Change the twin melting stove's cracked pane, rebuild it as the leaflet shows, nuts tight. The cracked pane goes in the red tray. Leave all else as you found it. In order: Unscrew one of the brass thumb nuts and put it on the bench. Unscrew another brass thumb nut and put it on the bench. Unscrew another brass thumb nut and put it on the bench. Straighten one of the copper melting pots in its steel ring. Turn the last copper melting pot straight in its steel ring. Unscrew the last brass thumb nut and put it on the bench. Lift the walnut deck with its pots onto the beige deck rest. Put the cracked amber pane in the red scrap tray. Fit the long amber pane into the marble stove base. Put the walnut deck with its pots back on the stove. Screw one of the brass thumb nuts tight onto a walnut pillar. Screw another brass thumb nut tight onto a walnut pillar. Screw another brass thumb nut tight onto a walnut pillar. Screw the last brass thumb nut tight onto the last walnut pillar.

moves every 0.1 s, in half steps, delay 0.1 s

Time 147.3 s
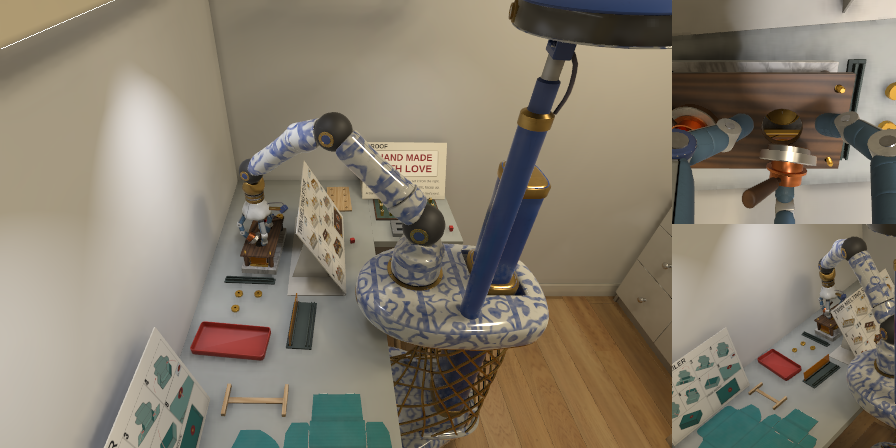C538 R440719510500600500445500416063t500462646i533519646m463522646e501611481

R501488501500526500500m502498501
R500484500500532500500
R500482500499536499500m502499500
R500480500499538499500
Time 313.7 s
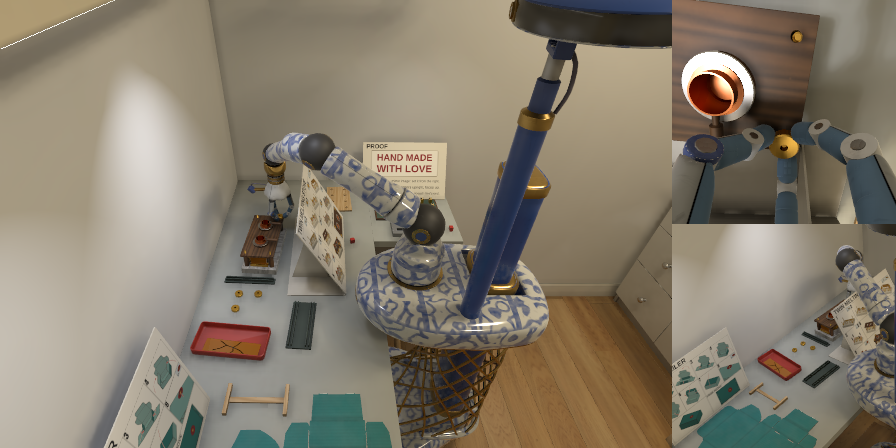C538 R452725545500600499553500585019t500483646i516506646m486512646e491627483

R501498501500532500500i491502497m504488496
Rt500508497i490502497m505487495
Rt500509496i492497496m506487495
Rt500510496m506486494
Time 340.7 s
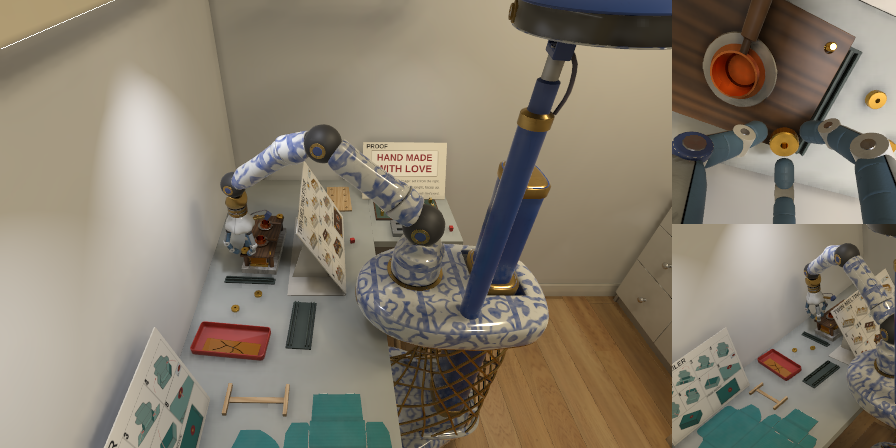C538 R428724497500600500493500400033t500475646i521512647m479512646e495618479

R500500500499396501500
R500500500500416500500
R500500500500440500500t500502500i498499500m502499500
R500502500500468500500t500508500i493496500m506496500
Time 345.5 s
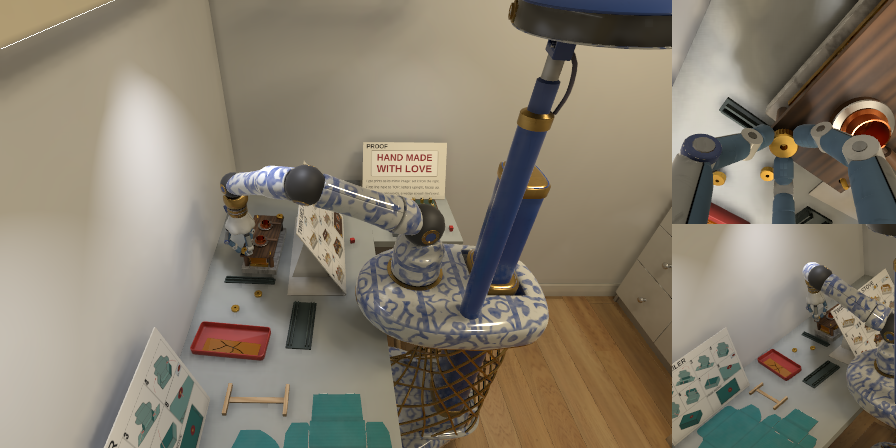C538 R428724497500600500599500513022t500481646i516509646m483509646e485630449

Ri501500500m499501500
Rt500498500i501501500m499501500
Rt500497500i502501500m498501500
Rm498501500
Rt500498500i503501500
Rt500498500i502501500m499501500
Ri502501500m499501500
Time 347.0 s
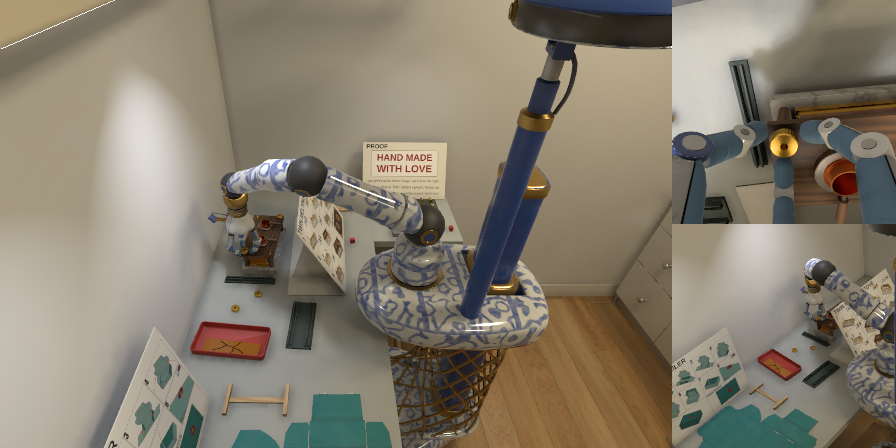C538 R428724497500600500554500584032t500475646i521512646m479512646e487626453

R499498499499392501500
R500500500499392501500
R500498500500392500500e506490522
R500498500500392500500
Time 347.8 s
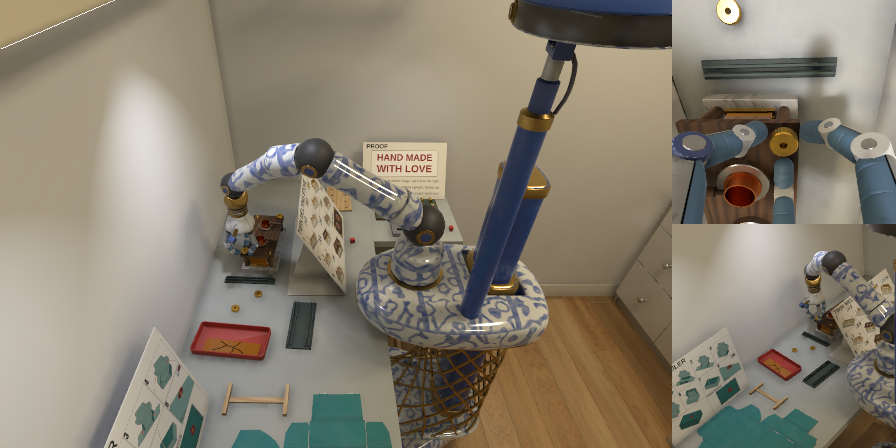C538 R428724497500600500411500545032t500475646i521512646m479512646e490620464

R500498500500392500500
R500500500499392501500
R500500500499392501500
R500498500500392500500e506496522
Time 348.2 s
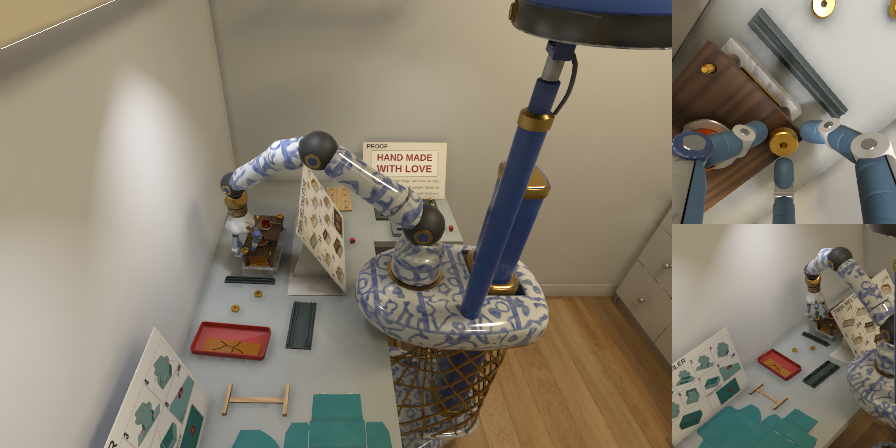C538 R428724497500600500406500465032t500475646i521512646m479512646e492619471

R500498500500392500500
R499500499500392500500
R500500500499392501500
R501500499499392501500
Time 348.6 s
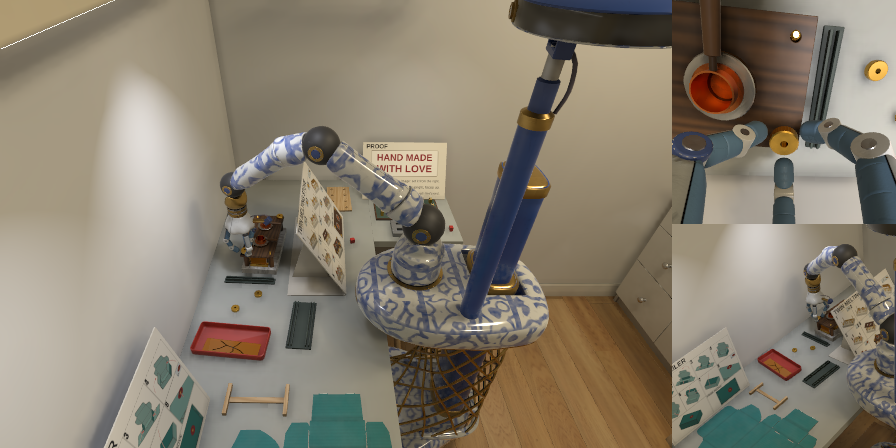C538 R428724497500600500463500407032t500475646i521512646m479512646e494618476

R500498500500392500500
R500498500500392500500
R501500501500396500500
R501502501499416501500
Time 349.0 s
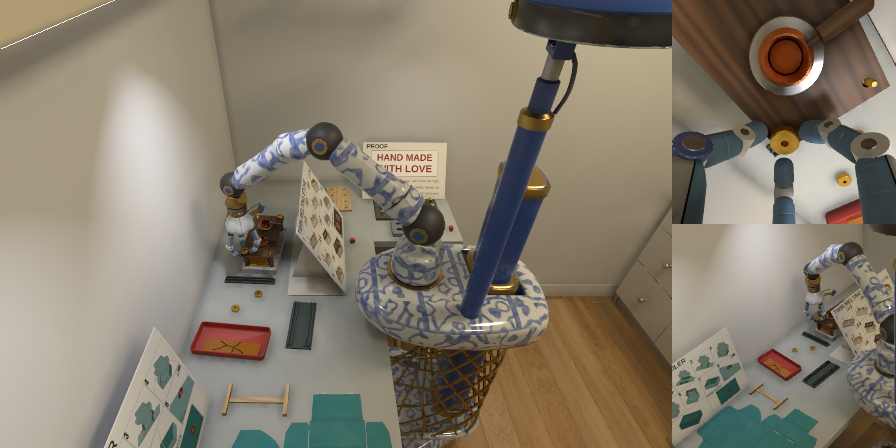C538 R428724497500600500543500410032t500475646i521512646m479512646e496619483

R500502500499440501500t500502500i498499500m501499500
R500502500500468500500t500507500i493497500m506496500
R500502500500490500500t500504500i497499500m502499500
Rt500503499i495497498m505497498
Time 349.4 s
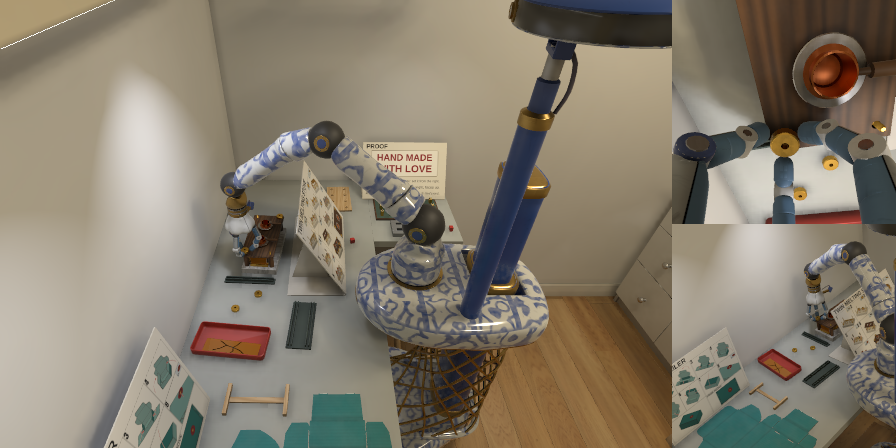C538 R428724497500600500574500433026t500479646i518510646m482510646e497620487

Rt500506498i491495496m509495496
Rt500507497i489494495m511494495
R500498500t500505498i492495496m508496497
Rt500503499i494497497m506497498
R500498500500504500500
R500498500500522500500
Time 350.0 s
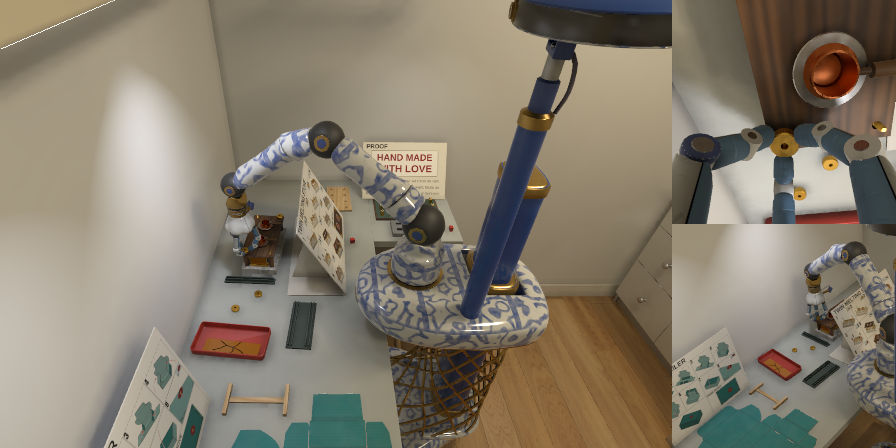C538 R428724497500600500574500433020t500482645i516509646m484509645e497620487

R500498500500546500500
R500500500501574499500e492496473
R500500500501594499500i492497497m506496497
R500498500501604499500t500505498i491497496m507495496
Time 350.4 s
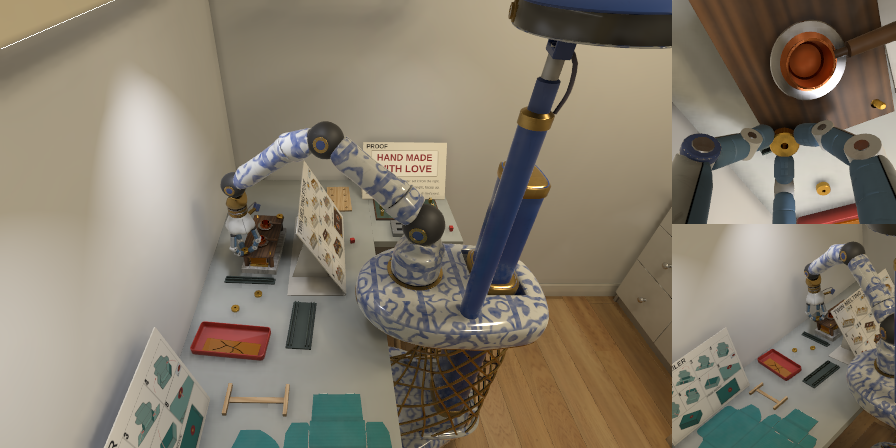C538 R428724497500600500547500412020t500482646i517509646m485509646e496619484

R500498500500606500500i490496496m508495496
R500500500500604500500t500506497
R500498500501604499500i490496496
R500498500501606499500
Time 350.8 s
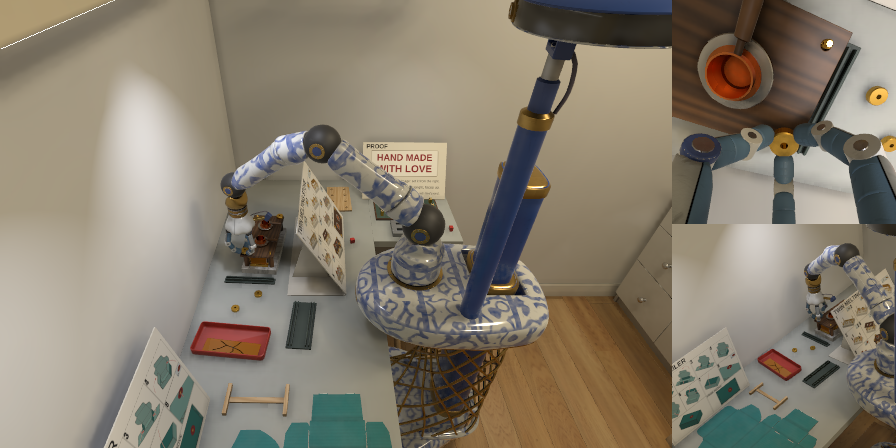C538 R428724497500600500469500405020t500482646i516508646m485508645e494618478

R500500500500606500500m508495496
R500498500500606500500
R500498500500604500500
R500500500500604500500e489508467
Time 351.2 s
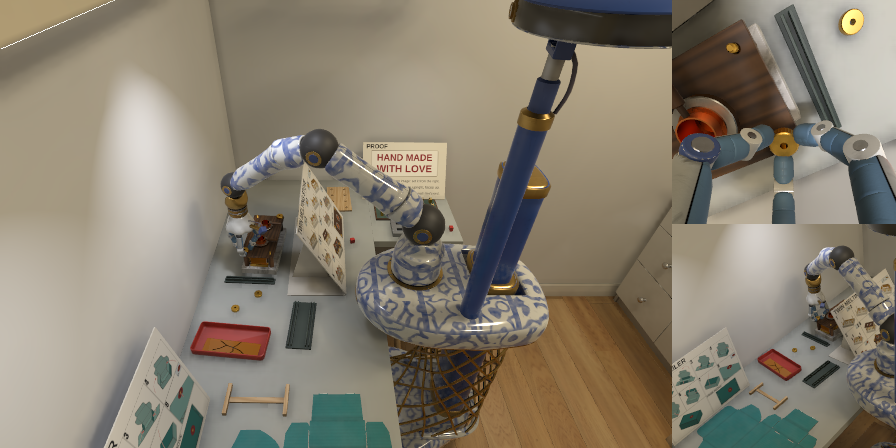C538 R428724497500600500410500457020t500482645i516508646m485508645e493619472

R500500500501606499500
R500498500501606499500
R500498500500606500500
R500500500500606500500
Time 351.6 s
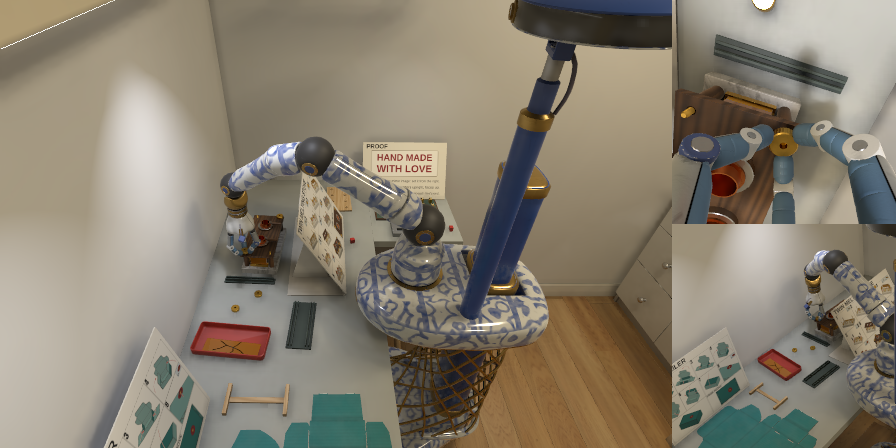C538 R428724497500600500406500535020t500481645i516508646m485508645e490620465

R500500500500604500500i490498496m508494496
R500498500500606500500
R500498500501606499500
R500500500501606499500i489500496m507492496
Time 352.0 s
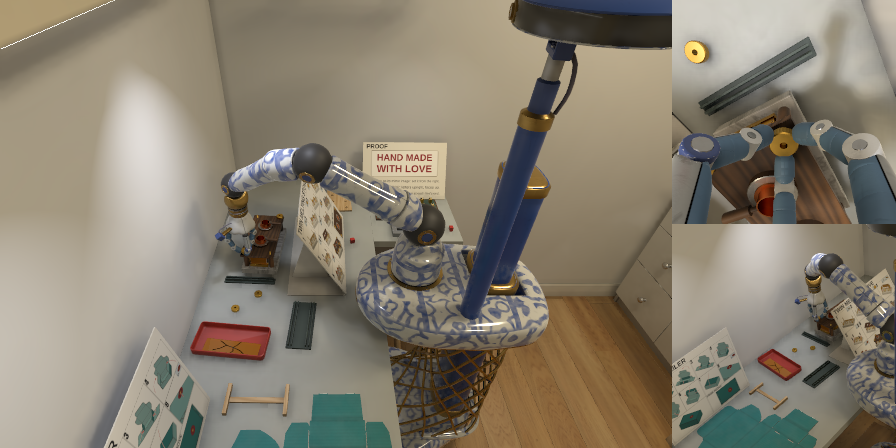C538 R428724497500600499461501592020t500481645i517507646m485509646e489622460

R500500500500602500500t500505498i490502497m505491496
R500500500500582500500t500506497i490501496m505489495
R500500500501560499500t500504499i493503498m502490497
R501500499500532500500m503489496
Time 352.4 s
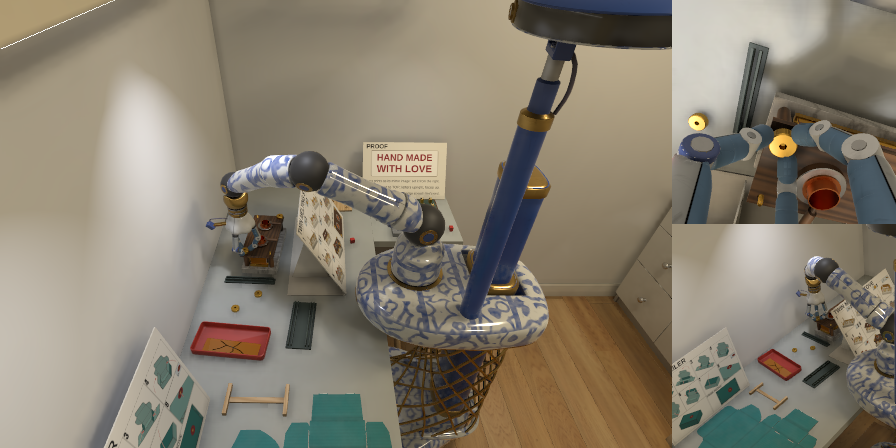C538 R428724497500600499532501595020t500481645i515508645m486512646e487625455

R500500497500510500500t500506498i495498498m503488496
Rt500507497i494497498m504487496
Rt500508496i494497497m504486495
R500500497500502500500t500510496i491496496m506484494
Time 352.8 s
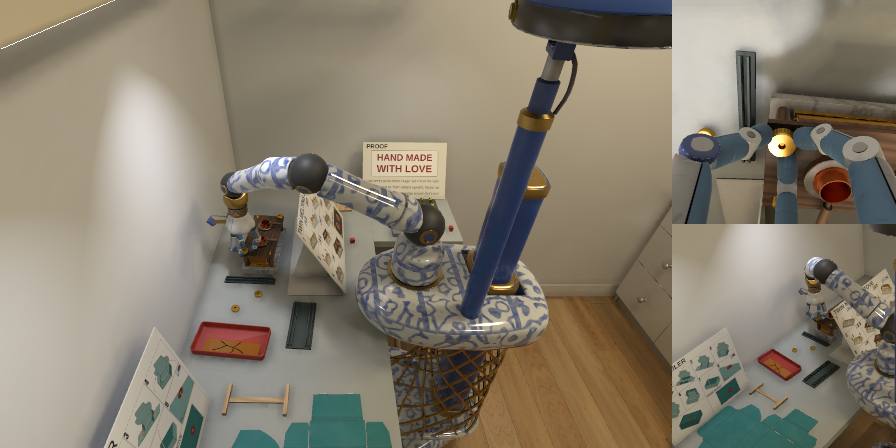C538 R428724498500600500546500589020t500481646i514510645m486511645e487626454

R500500497500518500500t500515493i485491491m513480489
R499500499500536500500t500515492i484491490m514480487
R500500500500558500500i483490490m517485488e494512481
R500500500500574500500m517486488
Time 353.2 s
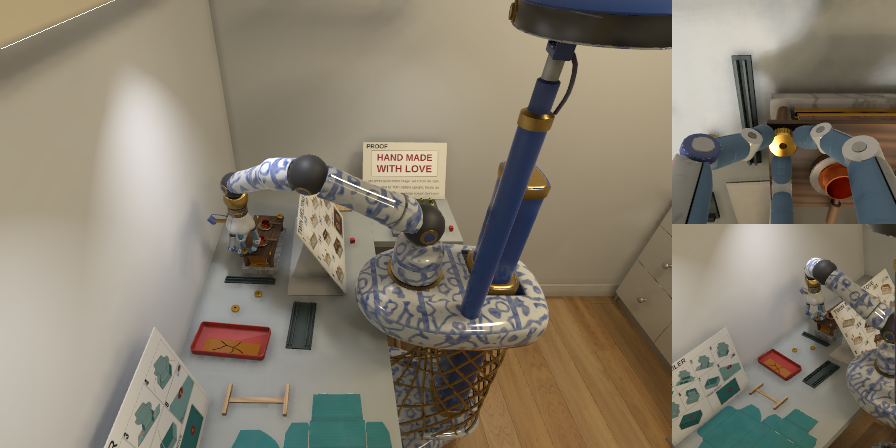C538 R428724497500600500558500582019t500482645i514509645m484507645e487626453

R499500499501582499500t500515493
R497498500501582499500i482493490
R499500501500566500500
R499500501500548500500i480495490m515481488
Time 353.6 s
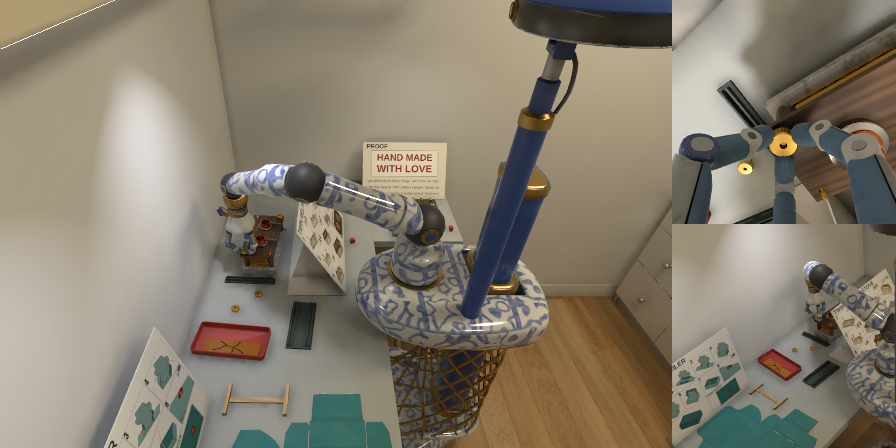C538 R428724497501600500593500536019t500482645i516506645m486510645e485629449

R499500499500526500500
Ri481496490m514479487
hold
hold
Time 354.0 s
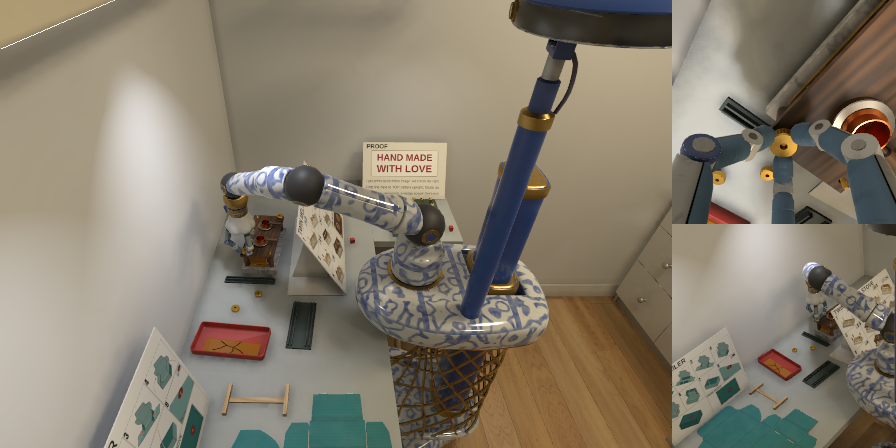C538 R428724497500600499599500514018t500483645i516506645m484507645e485630448

Rt500507497i489498496m509492495
Rt500499500i499500500m501501500
Ri501500500m500501500
Rt500498500i501501500m499501500
Rt500498500i501501500m499501500
Rt500497500i501502500m498501500
Rt500498500
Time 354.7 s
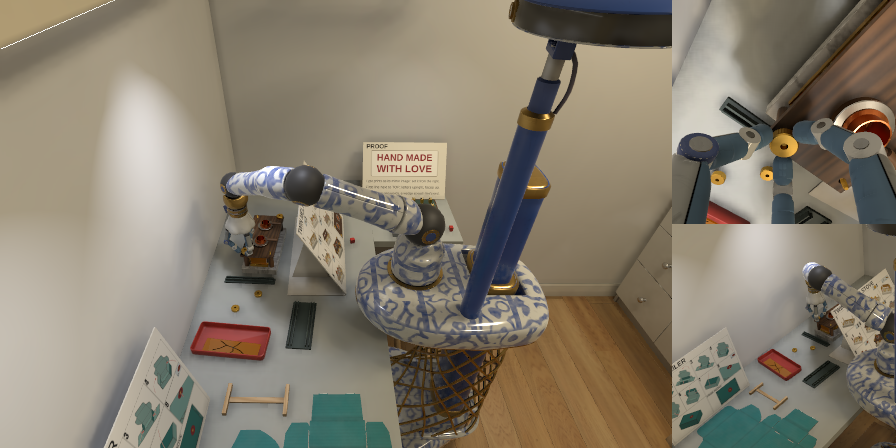C538 R428724497500600499599500514023t500480645i518507646m482509646e485630448

hold
Rt500499500i502502500m498501500
Rt500498501i502503501m498502501
R501498501500488500500
R501496501500468500500t500498501
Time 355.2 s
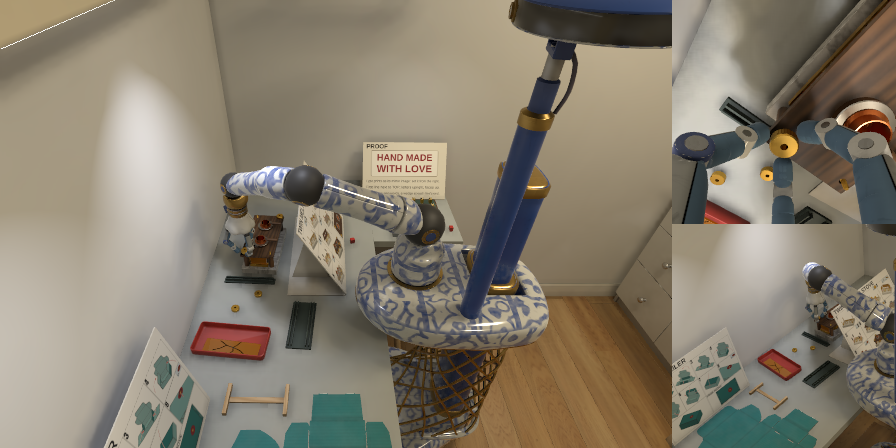C538 R428724497500600499599500515030t500477646i520510646m480511646e485630448

R500496500500442500500i501501500
R500498500500416500500i501501500
R500500500499402501500
R500500500499398501500e506486516
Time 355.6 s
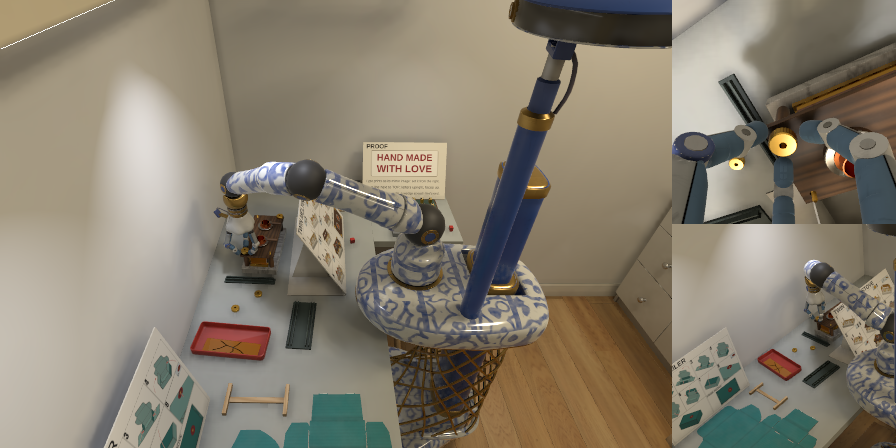C538 R428724497500600500579500562032t500476647i521512647m479511647e486628451

R500498500500396500500
R499498499500396500500
R500498500499398501500
R500500500499398501500
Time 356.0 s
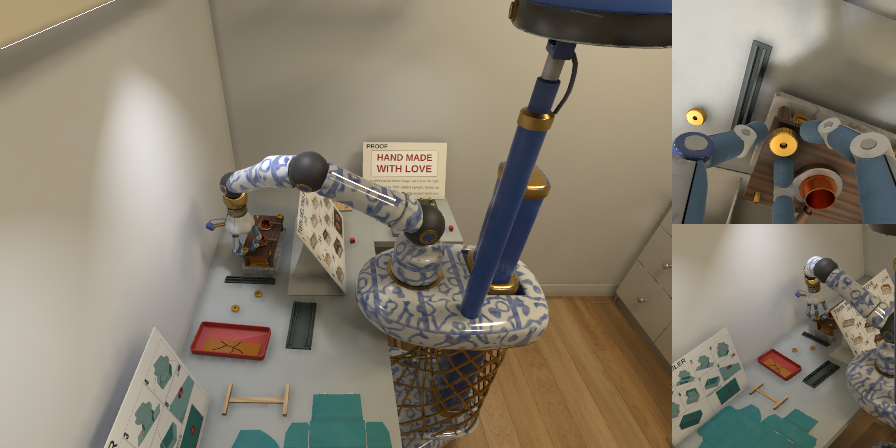C538 R428724497500600500511500599032t500476647i521512647m479511647e487625455

R500500500500396500500
R500500500500396500500
R500498500497398500500
R500498500497398500500
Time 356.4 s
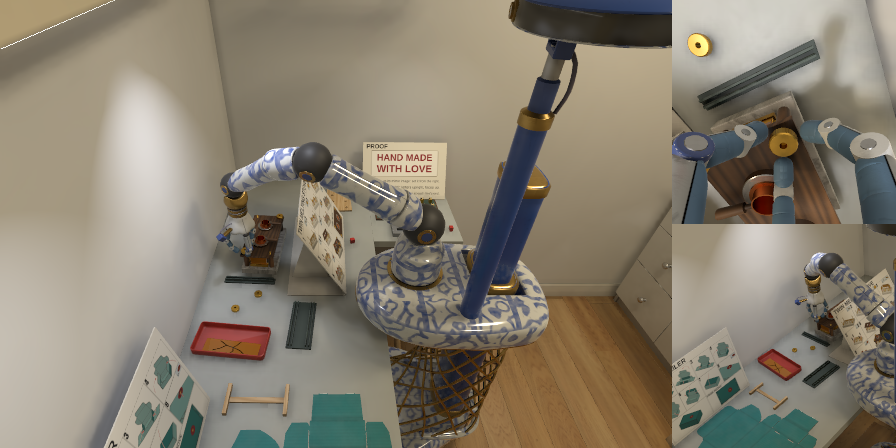C538 R428724497500600500437500578032t500476647i521512647m479511647e489621461

R500500500500396500500
R500500500500396500500e506496519
R500498500499398501500
R500500500499398501500
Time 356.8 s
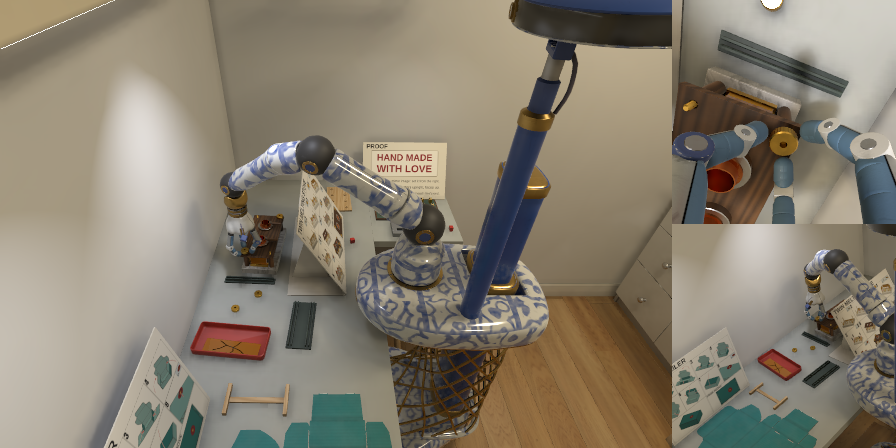C538 R428724497500600500400500509032t500476647i521512647m479511647e491620466

R501500501500398500500
R500498500500398500500
R500498500500396500500
R500500500500396500500
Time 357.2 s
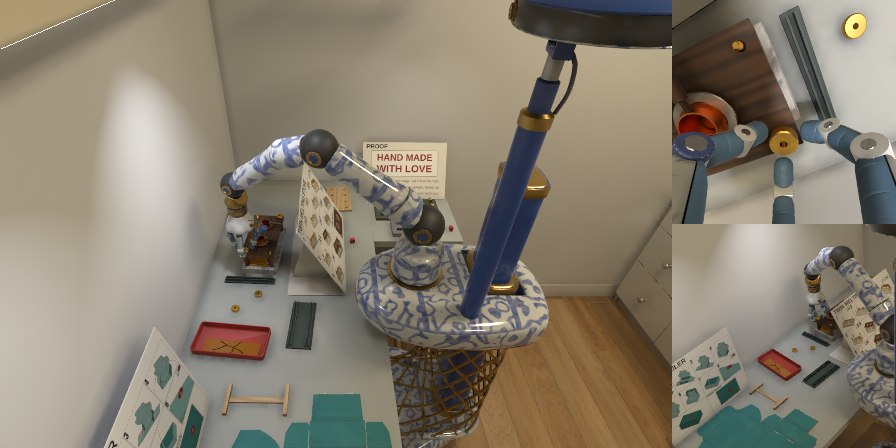C538 R428724497500600500423500436032t500476647i521512647m479511647e493619472

R500500500499410501500
R500502500499430501500
R501502499500456500500t500506500i495498500m505498500
R501500499500482500500t500510500i491495500
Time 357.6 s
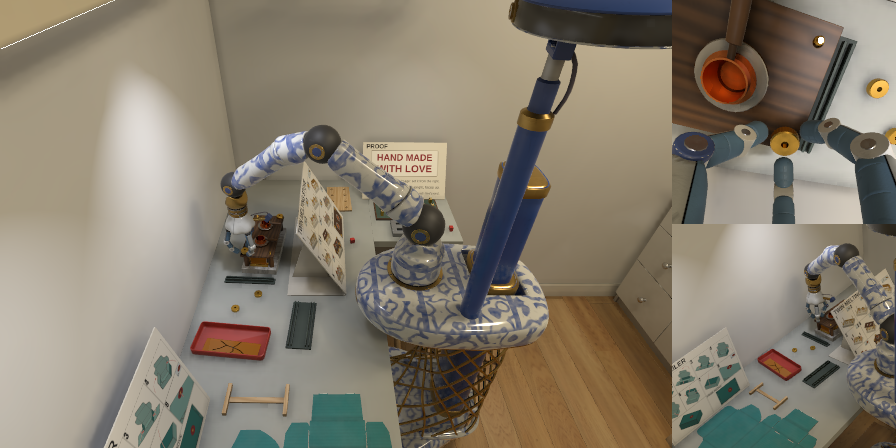C538 R428724497500600500475500403032t500476647i521512647m479511647e495618478

Rt500505500i494497500m505497500
R500500500t500501500i495497500m505497500
Rt500503498i497498498m503498498
Rt500507497i493496496m506496496
Rt500509496i491495495m508496495
Rt500508497
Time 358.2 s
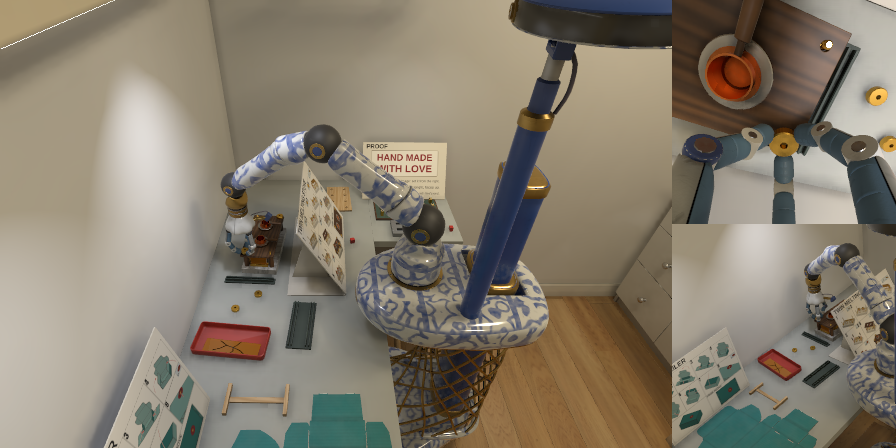C538 R428724497500600500479500402020t500482647i516509647m484509646e495618479

R499498499500512500500m507496497
R499498499500532500500
R500500500500558500500i492495496
R500500500501584499500t500508497i490495496m507495497
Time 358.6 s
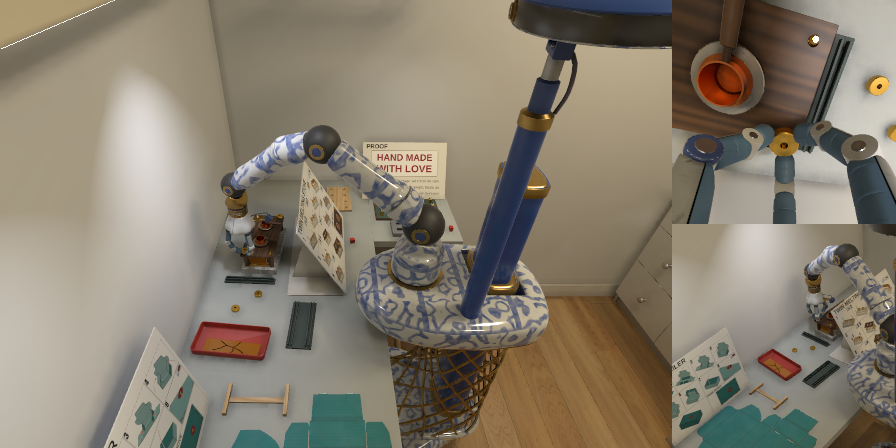C538 R428724497500600500462500407020t500482647i517508647m485510646e494618478

R500498500501600499500i490498496m505494497
R500498500500604500500i488500496m503491497e489504467
R499500501500604500500t500509496i487503496m503487496
R497500500500604500500t500509496i485504495m505486495
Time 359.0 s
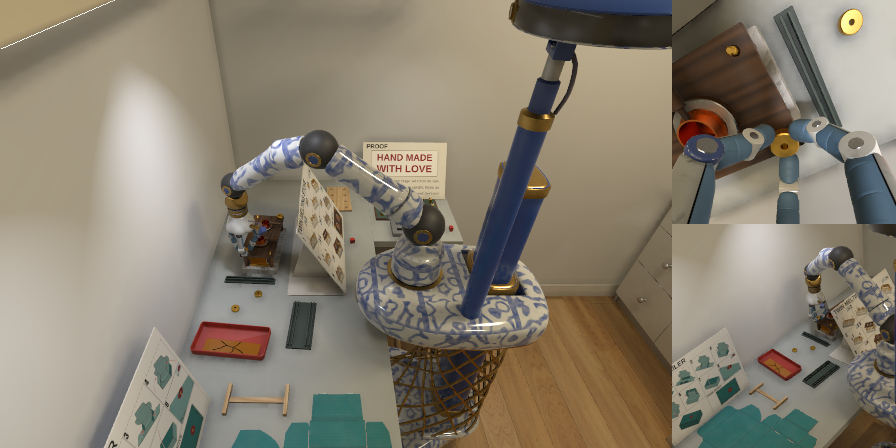C538 R428724497500600500409500458020t500482647i518504646m487512646e493619472

R499500501500604500500t500510496i485502495
R500500503500604500500m505486495
R500500500501604499500t500510496i488500495m505489496
R501500501501606499500i487500495m506487495
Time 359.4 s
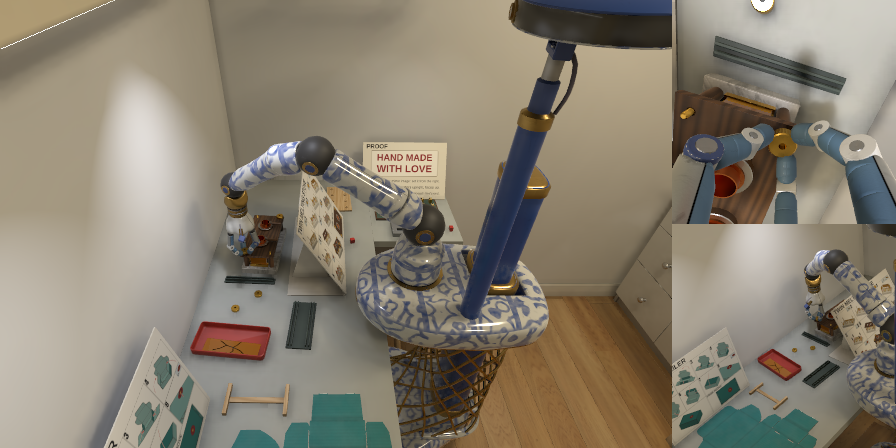C538 R428724497500600500406500535019t500482647i515508646m485510646e491620466

R501500501500604500500i489499496m506490496
R501500501500604500500t500511495i487500495m507488494
R501500501501604499500i488498495
R500500500501604499500t500509496i488499495m507491495
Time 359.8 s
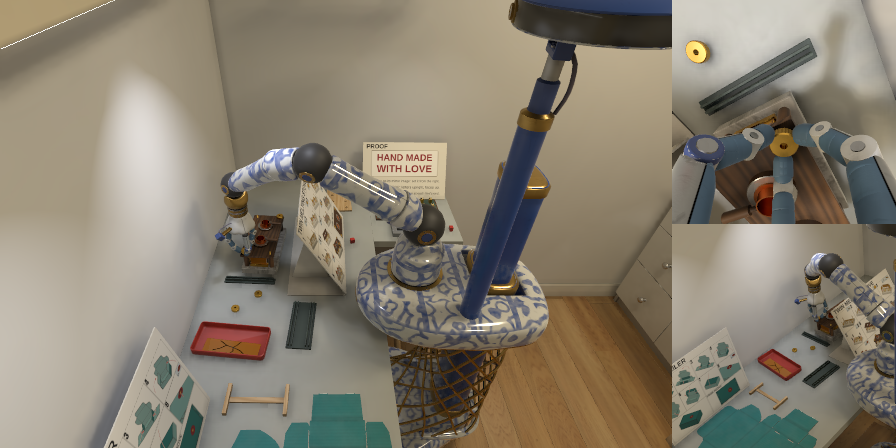C538 R428724497500600499459501591020t500483647i516508647m484508646e489622461

R500500503501606499500t500509496i485500494m510493495e490516471
R500500503500606500500
R500500503501592501500i486501495m508493496
R503500503501570499500i485501494m510491494
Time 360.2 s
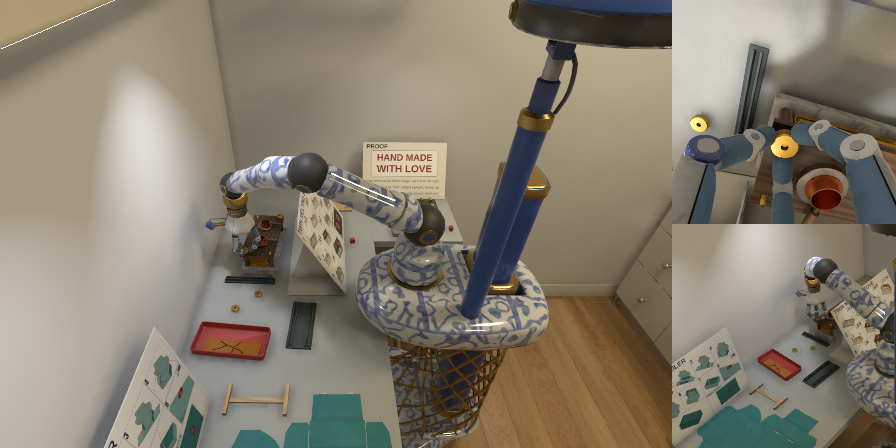C538 R428724497500600499536501593019t500483646i516507646m483509647e487625455

R501500501501546499500i487499495m509489494
hold
hold
Rm507487495
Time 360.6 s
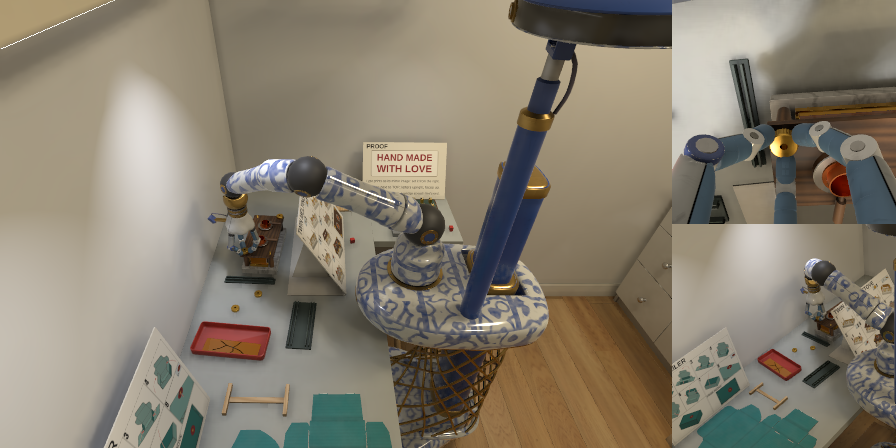C538 R428724497500600500560500580019t500482647i515508646m485511646e487627453

hold
R501500501500514500500t500515493i481497491m513483490
R501500501500534500500t500518491i477495488m517481487
R503500500500558500500i477495488m517480487
R501500499500584500500i477496488m517479486
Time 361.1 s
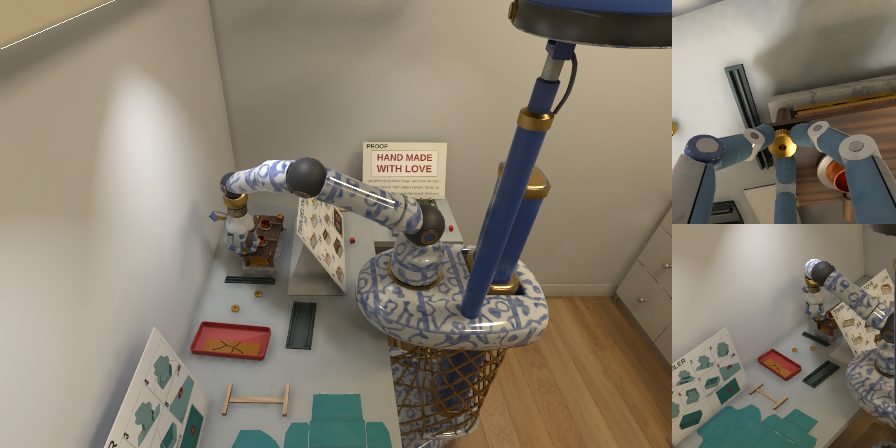C538 R428724497500600500573500568019t500483647i515506646m485511646e486627452

R501500499500588500500
R500500500500570500500e494518481
R500500500501546499500
R500500500501520499500
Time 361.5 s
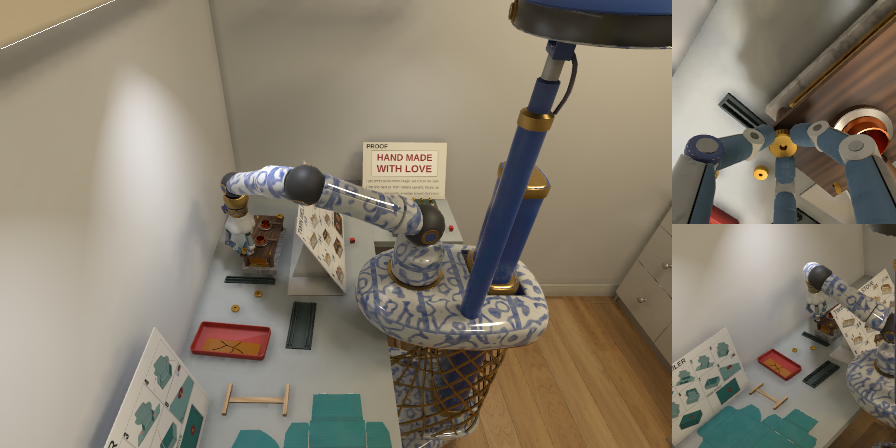C538 R428724497500600500598500519018t500483647i515506646m485511646e485630449

Rt500518490i476499488m516478486
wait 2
Rt500509496i489498495m510490494
Rt500499500i500499500m501500500
Ri501500500m499500500
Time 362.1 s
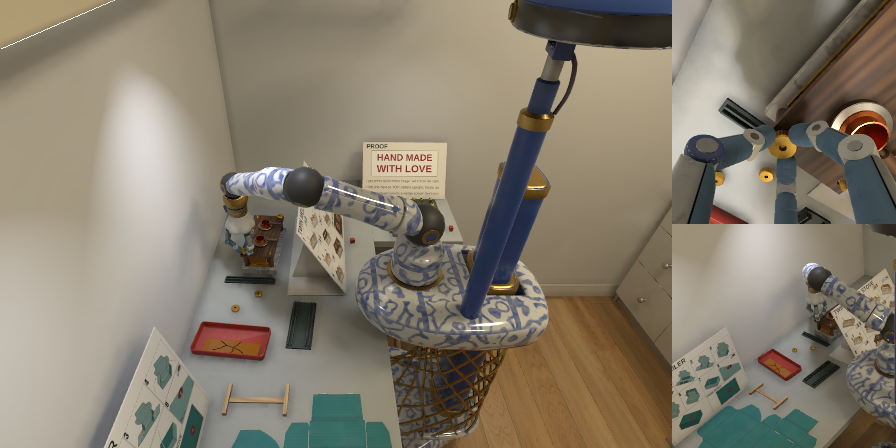C538 R428724498500600500599500514018t500483646i514505646m485512646e485631448

Rt500498500i501502500m498500500
Rt500498500i500502500m497500500
Rt500498500i501503500m497500500
Rt500493500i506507500m493502500
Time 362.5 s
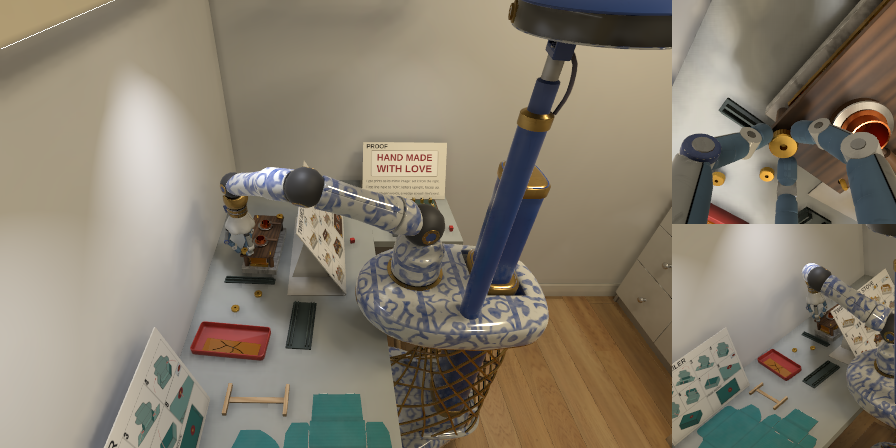C538 R428724497500600500599500514024t500480647i517506646m483513647e485631448

Ri507508500m495501500
Ri505506500m496500500
hold
hold
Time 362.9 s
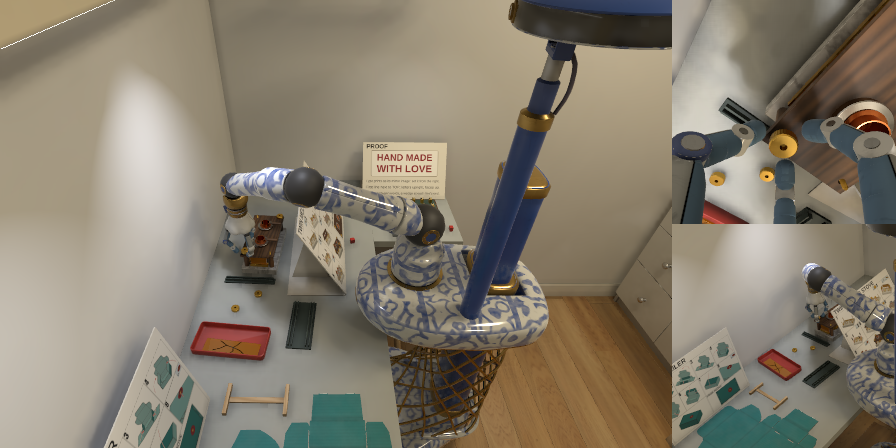C538 R428724497500600500599500514037t500474647i523513646m477513647e485631448

hold
R500482500499498501500
R500464497499490501500
R501452492500462500500
R498450480500434500500
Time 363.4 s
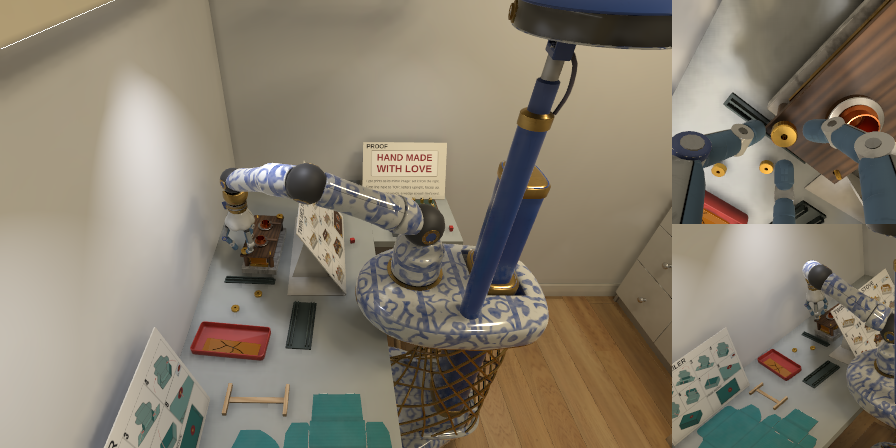C538 R428719497500600500598500521037t500474647i523513646m477513647e486629448

R497466463500418500500
R498484446500410500500
R497494433500410500500
R496498429499410499500
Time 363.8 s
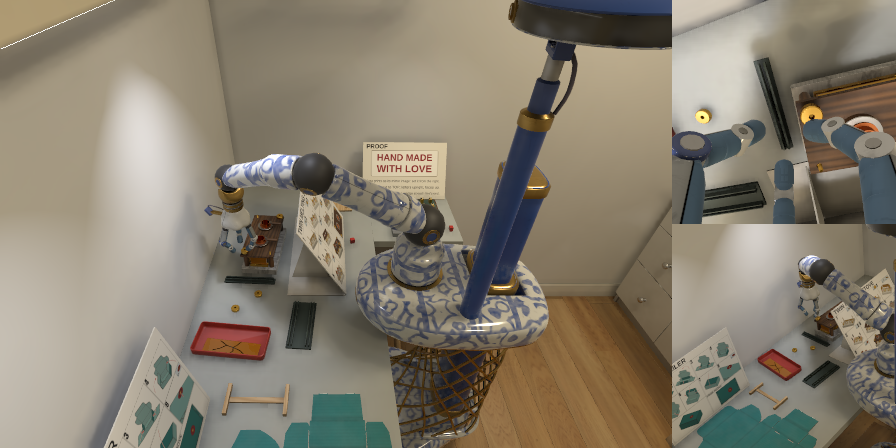C538 R428713487500600500566500575037t500474647i523513646m477513647e490621446

R496498426499410499500
R496498423500410500500
R496500423500408500500e514486477
R496500426499410501500e511490482
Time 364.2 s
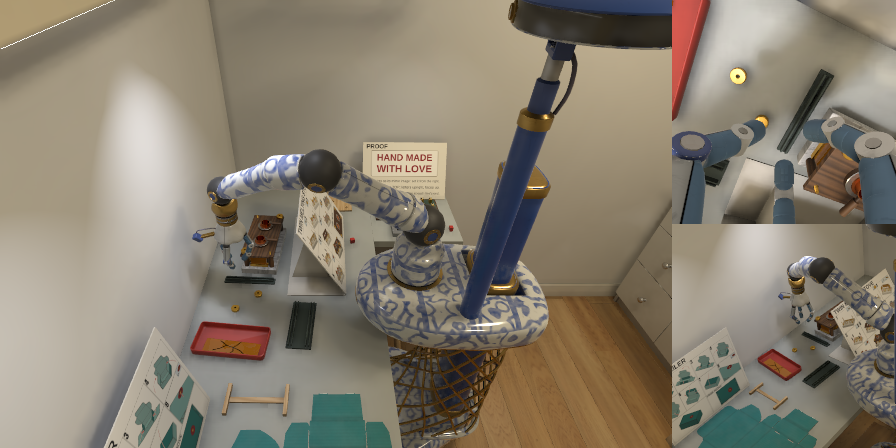C538 R427713471500600500502500600037t500474647i523513646m477513647e494616442

R497506430497410500500
R498512438499410499500
R497528454500410500500
R498544470499410501500
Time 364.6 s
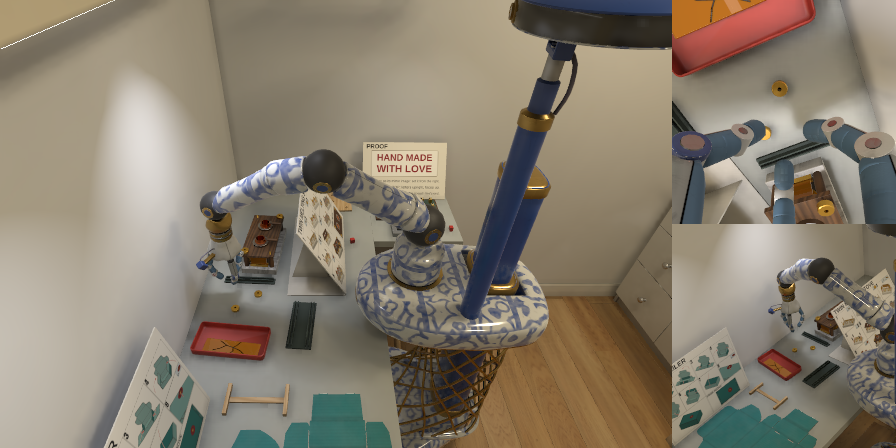C538 R426715456500600500437500578037t500474647i523513646m477513647e496615439

R500558484497412500500
R500564494500416500500
R500558500499428501500
R500544500499444501500
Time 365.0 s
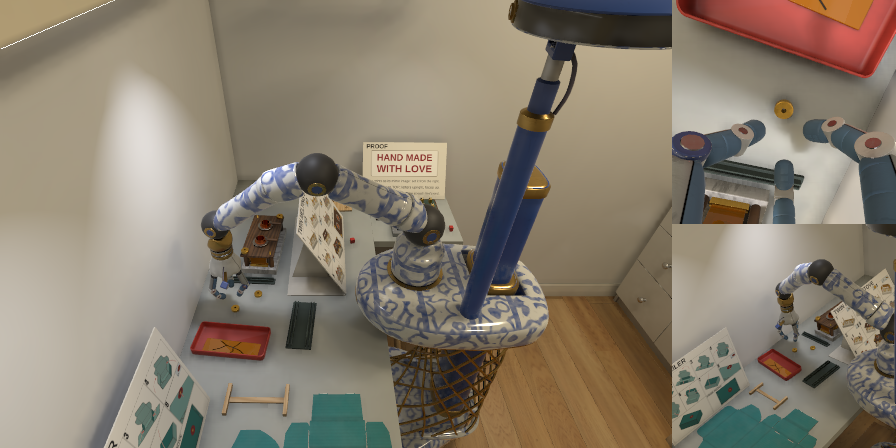C538 R426728453500600500403500523037t500474647i523513646m477513647e493619442

R501530501500462500500
R500518500500478500500
R500508500499490501500
hold
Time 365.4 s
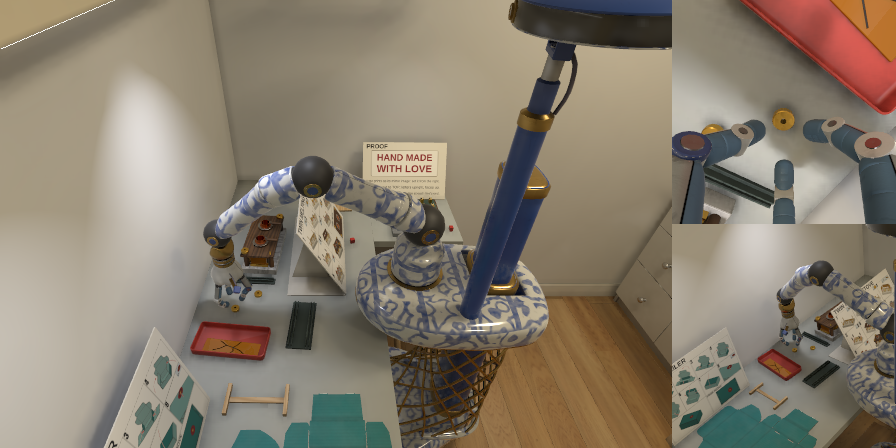C538 R426734453500600500400500498037t500474647i523513646m477513647e490622445

hold
hold
R500516500
R503530500501500499500
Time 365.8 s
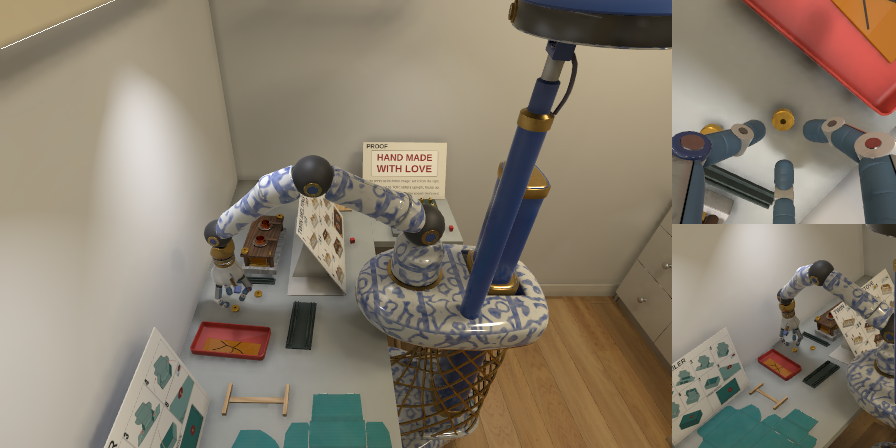C538 R426734453500600499400500497037t500474647i523513646m477513647e490622446

R501534501
R500534500
R500530500
R501524501
